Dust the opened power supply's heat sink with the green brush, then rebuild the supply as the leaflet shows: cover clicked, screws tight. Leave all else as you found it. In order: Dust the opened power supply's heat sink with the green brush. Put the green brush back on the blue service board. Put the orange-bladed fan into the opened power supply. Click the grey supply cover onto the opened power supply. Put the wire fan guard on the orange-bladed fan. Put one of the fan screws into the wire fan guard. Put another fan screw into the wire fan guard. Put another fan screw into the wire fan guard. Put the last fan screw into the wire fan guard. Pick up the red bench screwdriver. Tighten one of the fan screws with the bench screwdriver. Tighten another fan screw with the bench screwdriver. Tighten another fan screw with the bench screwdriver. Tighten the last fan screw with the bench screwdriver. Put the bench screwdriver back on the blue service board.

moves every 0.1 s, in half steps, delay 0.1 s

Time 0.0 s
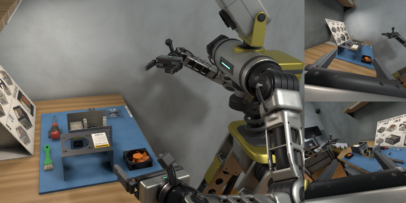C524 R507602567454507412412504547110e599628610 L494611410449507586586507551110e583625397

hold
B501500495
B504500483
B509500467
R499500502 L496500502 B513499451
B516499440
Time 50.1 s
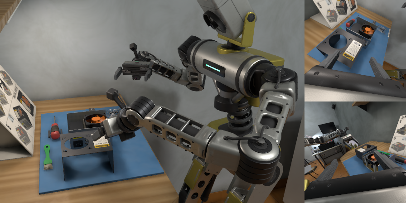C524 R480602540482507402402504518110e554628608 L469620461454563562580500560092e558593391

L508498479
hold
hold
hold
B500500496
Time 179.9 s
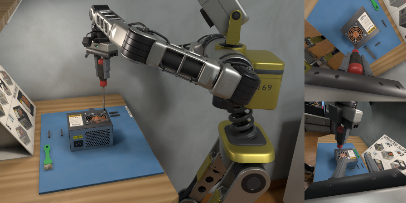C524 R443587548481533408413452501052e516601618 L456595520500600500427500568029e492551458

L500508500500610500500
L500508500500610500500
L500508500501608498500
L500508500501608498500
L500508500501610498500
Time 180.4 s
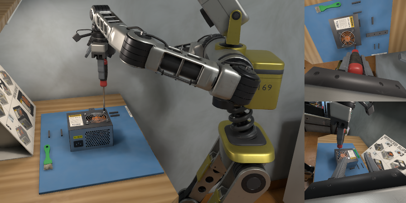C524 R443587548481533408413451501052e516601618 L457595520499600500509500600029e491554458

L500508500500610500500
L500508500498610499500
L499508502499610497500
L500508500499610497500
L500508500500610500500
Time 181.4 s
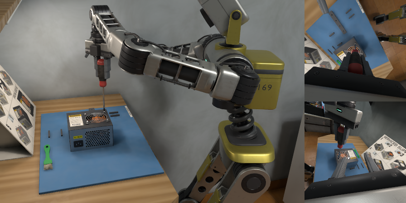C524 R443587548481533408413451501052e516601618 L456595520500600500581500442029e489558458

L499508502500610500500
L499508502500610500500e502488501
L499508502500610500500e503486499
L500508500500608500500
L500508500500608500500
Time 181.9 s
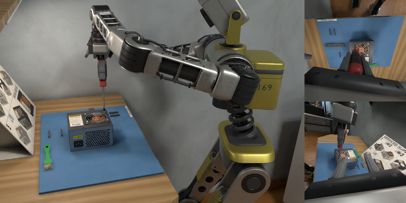C524 R443587548481533408413451501052e516601618 L457595520500600500494500400029e490557458

L497506501501602498500
L497498501501558498500
L499492502500504500500
L502490501500452500500
L500494500500414500500
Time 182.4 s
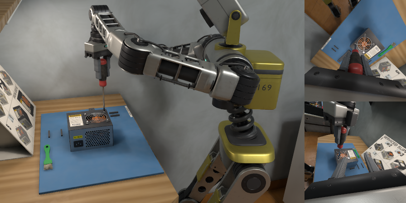C524 R443587548481533408413452501052e516601618 L456595520501600500436500423029e490558459

L498498499500398500500
L498500499500394500500
L500500500500394500500
L500500500500394500500
L500498500500394500500
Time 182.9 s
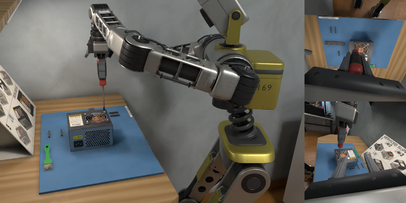C524 R443587548481533408413452501052e516601618 L456594520500600500512500401029e490556459

L500498500500394500500
L500500500500394500500
L500500500500394500500
L500500500500394500500
L501500498500394500500
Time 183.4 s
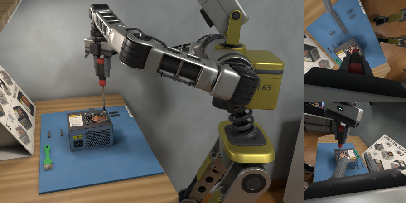C524 R443587548481533408413452501052e516601618 L456594520500600500593500464029e491554458

L501500498500394500500e504486498
L500498500500394500500
L500500500500394500500
L500500500498394499500
L500500500498394499500
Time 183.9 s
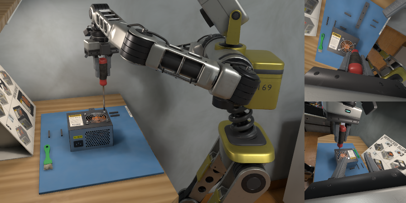C524 R443587548481533408413452501052e516601618 L456594520500600500582500557029e491551458

L502498501500394500500
L502500501500394500500
L500500500500394500500
L500500500500392500500e508480502
L500498500500400500500
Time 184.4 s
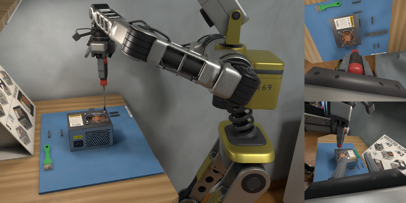C524 R443587548481533408413452501052e516601618 L456594520500600500498500600029e492549458

L500498500500438500500
L500500500500478500500
L500500500500496500500
hold
L500500500500492500500
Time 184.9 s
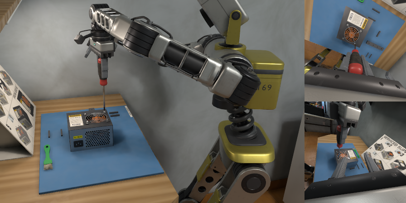C524 R443587548481533408413452501052e516601618 L456594520500600500452500588029e494546458

L500500500500456500500
L500500500500426500500
L502508501500442500500
L502514501500484500500
L500512500500540500500
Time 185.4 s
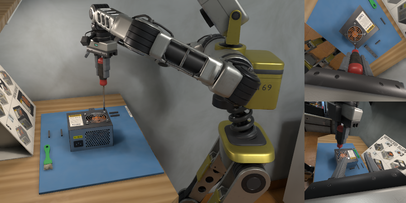C524 R443587548481533408413452501052e516601618 L457595520500600500423500564029e494545459

L500508500501586498500
L500508500501606498500
L500508500501610498500
L500508500501610498500
L500508500501610498500
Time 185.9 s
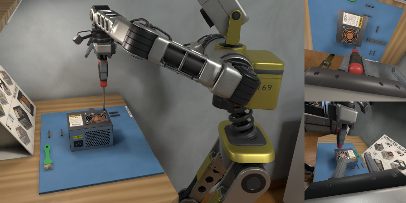C524 R443587548481533408413451501052e516601618 L457595520499600500471500596029e493548458

L500508500501610498500
L500508500500610500500
L500508500500610500500
L499508502499610497500
L497508501499610497500
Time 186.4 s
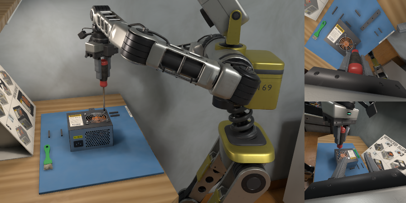C524 R443587548481533408413451501052e516601618 L457595520499600500572501570029e491552458

L500508500501610498500
L500508500501610498500
L500508500500610500500
L500508500500610500500
L500508500501612498500
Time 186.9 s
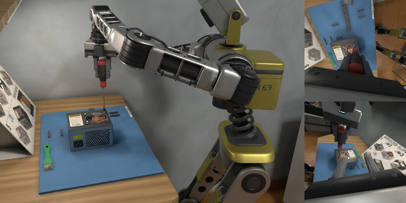C524 R443587548481533408413451501052e516601618 L457595520500600500597500478029e490555458

L498508499501612498500
L500508500501610498500
L500508500500610500500
L499508502500610500500
L499508502499610497500
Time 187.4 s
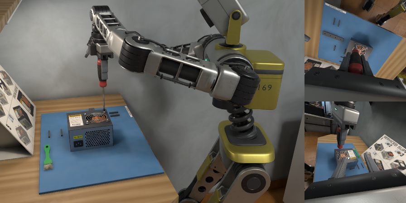C524 R443587548481533408413451501052e516601618 L457595520499600500534500406029e490557458

L499508502501610498500
L500508500501610498500
L500506500501602498500
L500500500500558500500
L500492500500506500500e503490499
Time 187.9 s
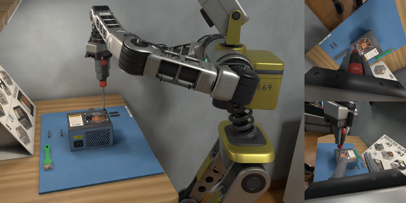C524 R443587548481533408413452501052e516601618 L457595520500600500441500419029e489559459

L500490500500452500500e503484502
L500494500501414498500
L500498500500398500500
L498500499500394500500
L500500500500394500500
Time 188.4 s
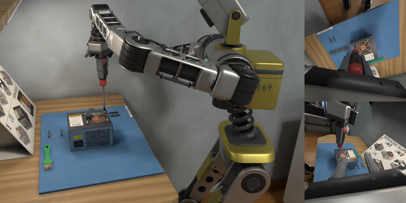C524 R443587548481533408413452501052e516601618 L457594520500600500474500404029e490556459

L500498500500394500500
L500498500500394500500
L500500500500394500500
L500500500500394500500
L500500500500394500500
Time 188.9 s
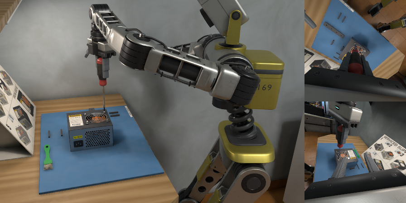C524 R443587548481533408413452501052e516601618 L457594520500600500565500424029e490555458

L500500500500394500500
L500500500500394500500
L500498500500394500500
L501500498500394500500
L501500498500394500500e505484499
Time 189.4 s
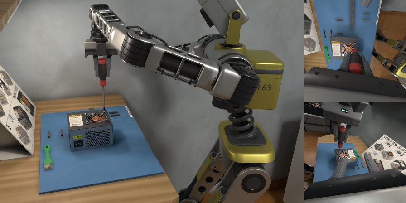C524 R443587548481533408413452501052e516601618 L456594520500600500598500522029e491553458

L500500500500394500500
L500498500500394500500
L500500500498394499500
L500498500498394499500
L500500500500394500500
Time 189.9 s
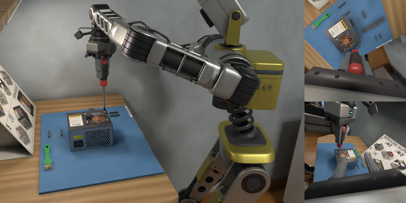C524 R443587548481533408413452501052e516601618 L457594520500600500545500589029e492549458

L502500501500394500500
L500500500500394500500
L500498500500394500500
L500502500500400500500
L502510501500436500500
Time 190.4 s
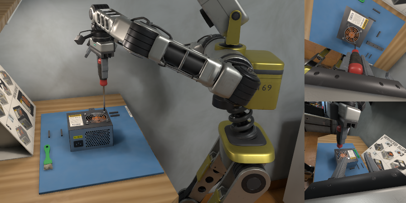C524 R443587548481533408413452501052e516601618 L457594520500600500451500587029e494546458

L502518501
L500516500
hold
hold
L499512502499544497500
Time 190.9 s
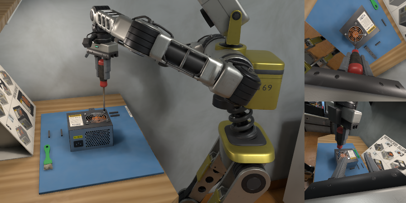C524 R443587548481533408413451501052e516601618 L457596520499600500422499562029e494546458

L500512500499590497500
L500514500501608498500
L500514500501610498500
L500514500501610498500e495510497
L500514500499610497500e495512497
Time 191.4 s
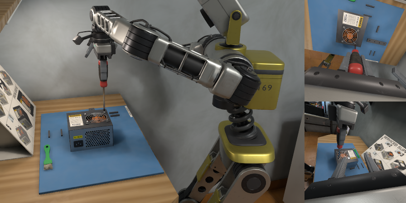C524 R443587548481533408413451501052e516601618 L457596520499600500481500598029e493549458

L500514500501610498500
L500514500501612498500
L500514500499612497500
L499514502499610497500
L500514500501610498500
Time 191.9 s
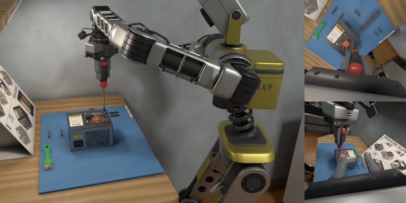C524 R443587548481533408413451501052e516601618 L457596520499600500572500569029e492551458

L500514500501610498500
L500514500501610498500
L499514502499610497500
L500514500499610497500
L500514500501610498500
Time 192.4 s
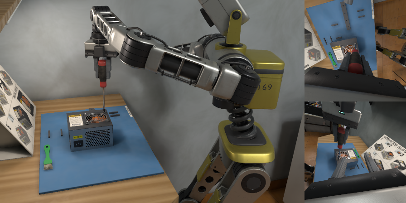C524 R443587548481533408413451501052e516601618 L457596520499600500597501478029e490554458

L500514500501612498500
L500514500501612498500
L499514502499610497500
L499514502499610497500
L500516500501612498500
